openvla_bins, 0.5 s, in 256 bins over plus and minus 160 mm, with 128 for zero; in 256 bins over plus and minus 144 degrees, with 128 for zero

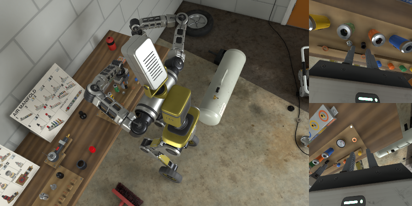R -97 -380 1714, 12 50 86, 73 -63 27, 33. L -203 -125 1692, 12 50 86, 46 -79 40, 32. Base. Camera 2234, -12 -50 -86

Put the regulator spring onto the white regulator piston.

128 128 128 128 128 128 77 130 125 133 128 128 128 74 128 128 128
